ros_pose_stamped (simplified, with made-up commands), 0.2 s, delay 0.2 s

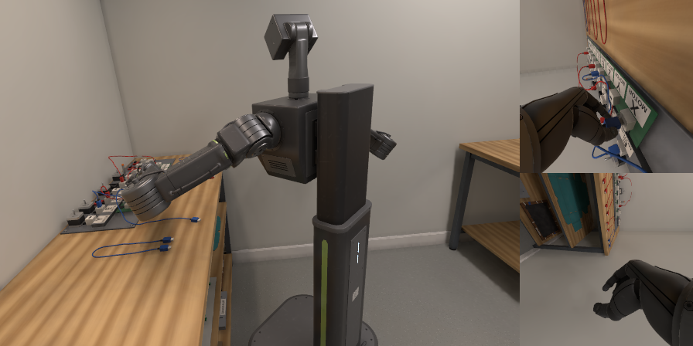R 360 -529 137, 48 -53 -70, 77 63 5, 13, tips 13 21 104, 13 57 105, 5 37 62, -8 34 55, -18 33 50. L 598 346 56, 52 57 -64, -75 66 -2, 6, tips 13 -26 104, 13 -53 105, 6 -37 56, -8 -35 50, -18 -34 45. Base. Camera -495 798 526, 63 -69 -36, -75 -65 -6
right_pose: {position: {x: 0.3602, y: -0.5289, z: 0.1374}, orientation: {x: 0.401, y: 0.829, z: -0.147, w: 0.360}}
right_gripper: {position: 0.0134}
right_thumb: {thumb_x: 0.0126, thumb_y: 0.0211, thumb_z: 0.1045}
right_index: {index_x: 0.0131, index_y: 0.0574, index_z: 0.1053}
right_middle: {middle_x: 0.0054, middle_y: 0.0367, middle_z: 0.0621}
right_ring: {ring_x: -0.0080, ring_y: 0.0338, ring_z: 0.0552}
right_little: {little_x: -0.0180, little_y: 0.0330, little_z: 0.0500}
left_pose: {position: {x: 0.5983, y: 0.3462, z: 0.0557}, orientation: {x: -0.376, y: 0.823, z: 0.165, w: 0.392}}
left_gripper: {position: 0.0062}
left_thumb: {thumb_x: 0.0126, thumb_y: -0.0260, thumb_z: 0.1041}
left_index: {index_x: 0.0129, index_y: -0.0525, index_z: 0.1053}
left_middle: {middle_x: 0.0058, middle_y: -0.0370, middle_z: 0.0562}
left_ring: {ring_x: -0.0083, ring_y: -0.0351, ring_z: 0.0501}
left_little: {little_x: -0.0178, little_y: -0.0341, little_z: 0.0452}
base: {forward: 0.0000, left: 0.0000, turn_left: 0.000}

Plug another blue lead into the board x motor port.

right_pose: {position: {x: 0.3602, y: -0.5285, z: 0.1376}, orientation: {x: 0.401, y: 0.829, z: -0.147, w: 0.360}}
right_gripper: {position: 0.0133}
right_thumb: {thumb_x: 0.0131, thumb_y: 0.0205, thumb_z: 0.1045}
right_index: {index_x: 0.0131, index_y: 0.0573, index_z: 0.1053}
right_middle: {middle_x: 0.0053, middle_y: 0.0370, middle_z: 0.0622}
right_ring: {ring_x: -0.0081, ring_y: 0.0338, ring_z: 0.0553}
right_little: {little_x: -0.0176, little_y: 0.0333, little_z: 0.0494}
left_pose: {position: {x: 0.5984, y: 0.3470, z: 0.0540}, orientation: {x: -0.361, y: 0.830, z: 0.157, w: 0.395}}
left_gripper: {position: 0.0000}
left_thumb: {thumb_x: 0.0146, thumb_y: -0.0349, thumb_z: 0.1021}
left_index: {index_x: 0.0139, index_y: -0.0423, index_z: 0.1020}
left_middle: {middle_x: 0.0058, middle_y: -0.0381, middle_z: 0.0527}
left_ring: {ring_x: -0.0083, ring_y: -0.0362, ring_z: 0.0473}
left_little: {little_x: -0.0178, little_y: -0.0340, little_z: 0.0432}
